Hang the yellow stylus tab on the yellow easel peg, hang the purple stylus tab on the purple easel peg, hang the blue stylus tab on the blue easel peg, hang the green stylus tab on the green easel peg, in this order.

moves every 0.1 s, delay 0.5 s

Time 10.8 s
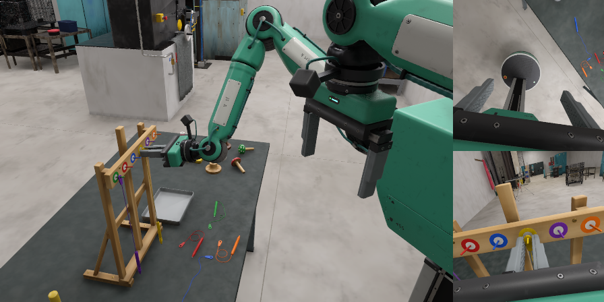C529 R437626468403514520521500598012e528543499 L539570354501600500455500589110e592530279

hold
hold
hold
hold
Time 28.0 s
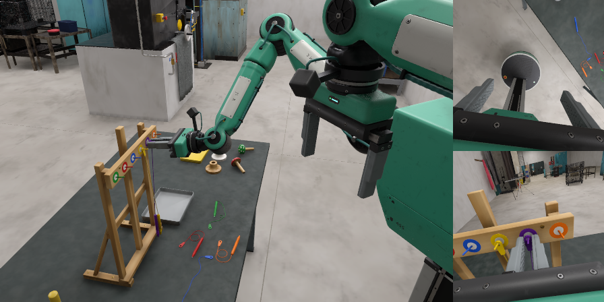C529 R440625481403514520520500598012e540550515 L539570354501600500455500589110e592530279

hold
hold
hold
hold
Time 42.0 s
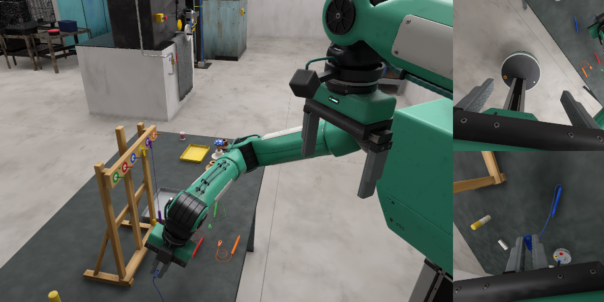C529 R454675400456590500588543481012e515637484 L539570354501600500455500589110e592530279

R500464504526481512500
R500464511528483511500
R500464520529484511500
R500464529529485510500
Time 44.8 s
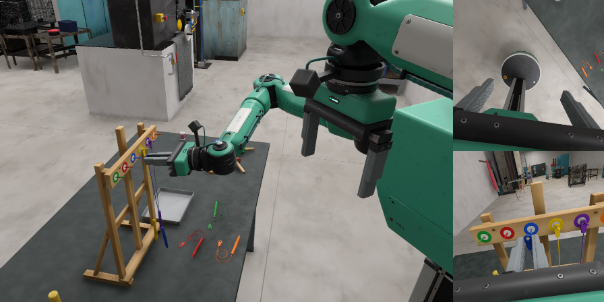C529 R443624455403513521521499598012e538598524 L539570354501600500455500589110e592530279

hold
hold
hold
hold
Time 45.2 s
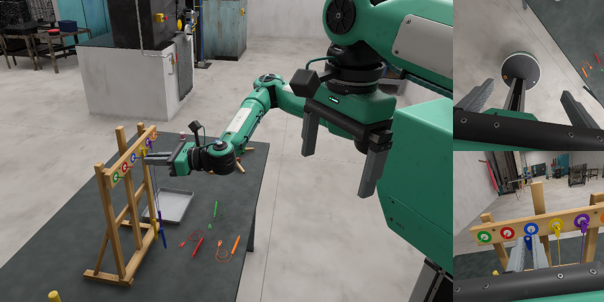C529 R443624455403513521521499598012e538598524 L539570354501600500455500589110e592530279

hold
R501499501
R499500502
R497501503
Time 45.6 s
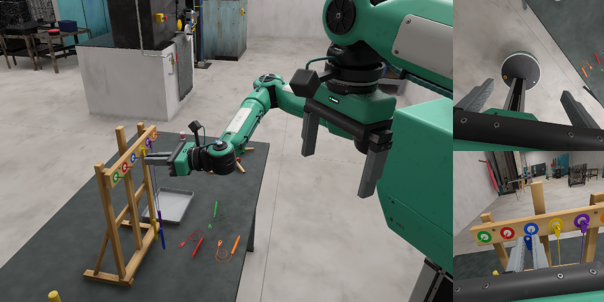C529 R443624454403513521521499598012e538598524 L539570354501600500455500589110e592530279

R496502503
R495502503
R495501502
R496500501
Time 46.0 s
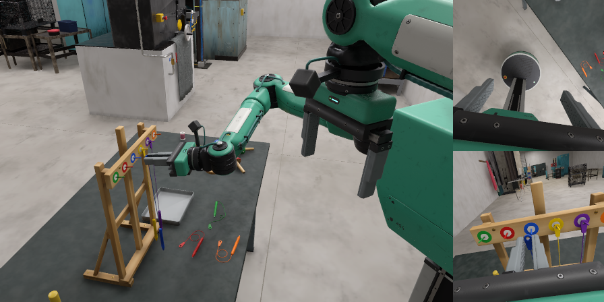C529 R443624455403513521521499598012e538598524 L539570354501600500455500589110e592530279

R496499501
R495499501
R494500501
R494500501
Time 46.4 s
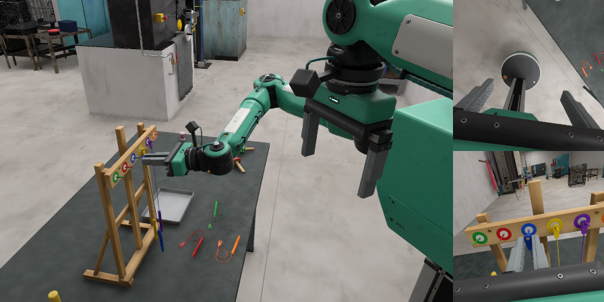C529 R441625456403513521521499598012e538598525 L539570354501600500455500589110e592530279

R495500502
R497500501
R499499500
hold
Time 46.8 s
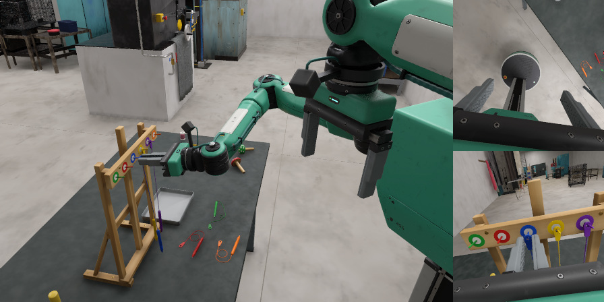C529 R438625457403513521521499598012e537599524 L539570354501600500455500589110e592530279

hold
hold
hold
R501499500
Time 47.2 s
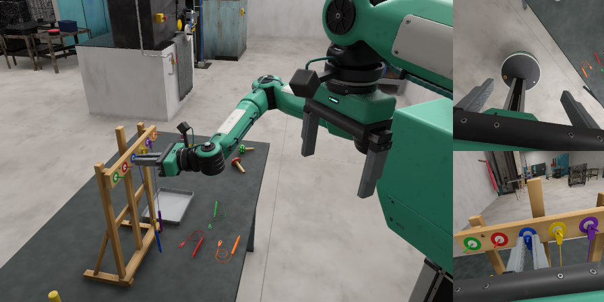C529 R435626458403513521521499598012e536599524 L539570354501600500455500589110e592530279

hold
hold
hold
hold
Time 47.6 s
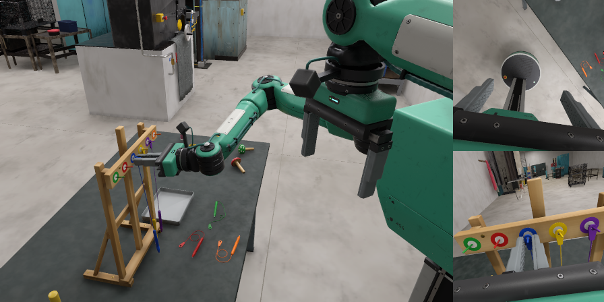C529 R435626458403513521521499598012e536599523 L539570354501600500455500589110e592530279

hold
hold
hold
hold
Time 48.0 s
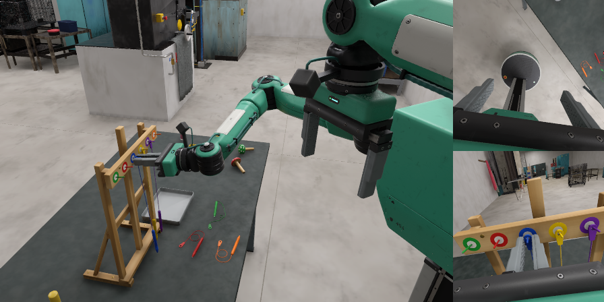C529 R435626458403513521521499598012e536599523 L539570354501600500455500589110e592530279

hold
hold
hold
hold
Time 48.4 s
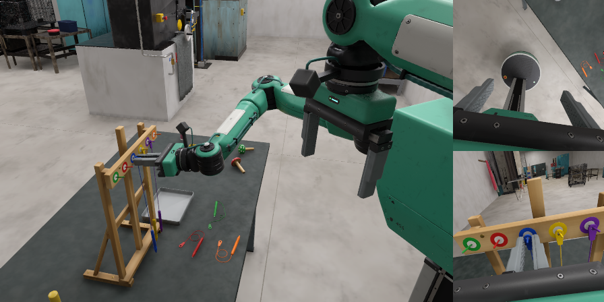C529 R435626458403513521521499598012e536599523 L539570354501600500455500589110e592530279

hold
hold
hold
hold
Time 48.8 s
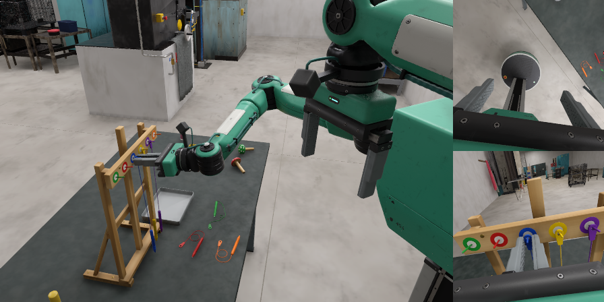C529 R435626458403513521521499598012e536599523 L539570354501600500455500589110e592530279

hold
hold
hold
hold
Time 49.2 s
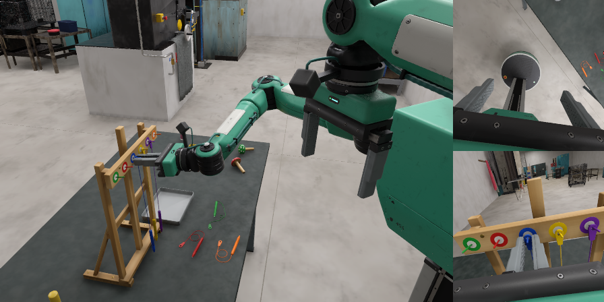C529 R435626458403513521521499598012e536599523 L539570354501600500455500589110e592530279

hold
hold
hold
hold
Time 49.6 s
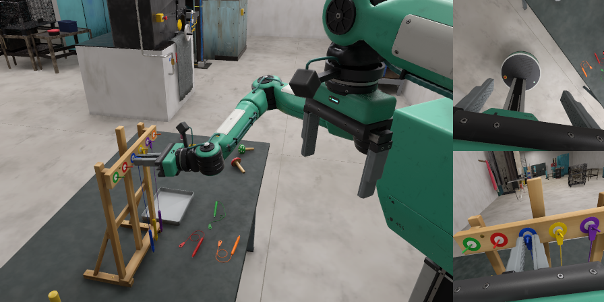C529 R435626458403513521521499598012e536599523 L539570354501600500455500589110e592530279

hold
hold
hold
hold
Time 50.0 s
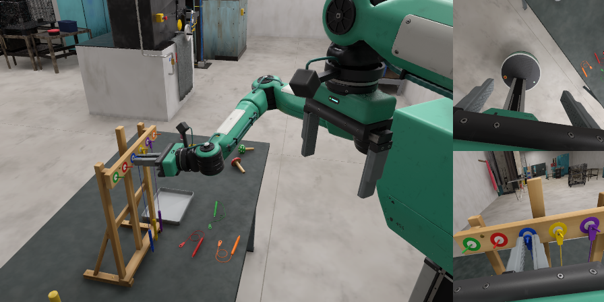C529 R435626458403513521521499598012e536599523 L539570354501600500455500589110e592530279

hold
hold
hold
hold
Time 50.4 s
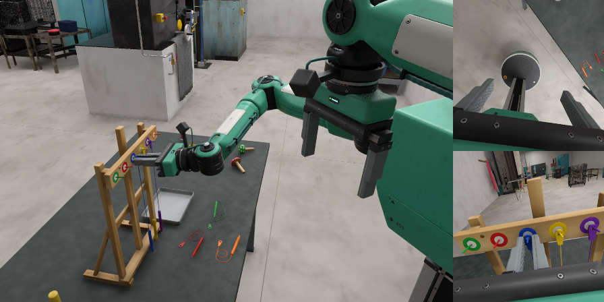C529 R435626458403513521521499598012e536599523 L539570354501600500455500589110e592530279

hold
hold
hold
hold
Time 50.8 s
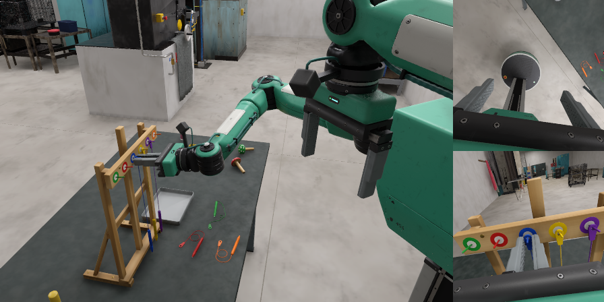C529 R435626458403513521521499598012e536599523 L539570354501600500455500589110e592530279

hold
hold
hold
hold
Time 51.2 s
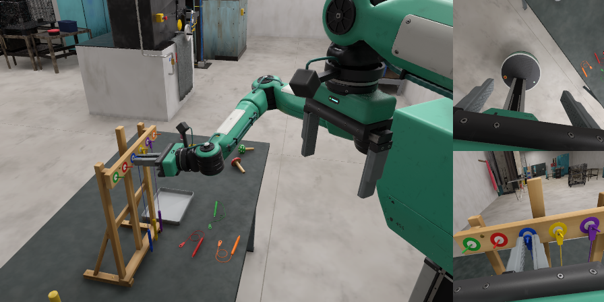C529 R435626458403513521521499598012e536599523 L539570354501600500455500589110e592530279

hold
hold
hold
hold
